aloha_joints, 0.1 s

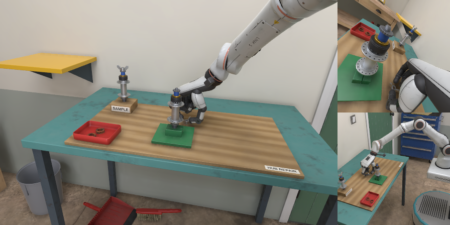R joints -22 44 80 35 41 -87, 691 366 21, 1 0 -100, 42 91 0, 12, tips 24 43 155, 25 90 156, 9 62 105, -14 57 94, -30 55 85. Torso joints 445. Base. Camera -74 291 401, 90 17 -41, 20 -98 4
[-0.378, 0.772, 1.396, 0.603, 0.720, -1.522, 0.09, 0.024, 0.043, 0.155, 0.025, 0.090, 0.156, 0.009, 0.062, 0.105, -0.014, 0.057, 0.094, -0.030, 0.055, 0.085, 0.445, 0.000, 0.000, 0.000]

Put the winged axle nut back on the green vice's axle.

[-0.378, 0.780, 1.400, 0.627, 0.706, -1.540, 0.09, 0.024, 0.043, 0.155, 0.025, 0.090, 0.156, 0.009, 0.062, 0.106, -0.014, 0.057, 0.094, -0.030, 0.056, 0.084, 0.445, 0.000, 0.000, 0.000]
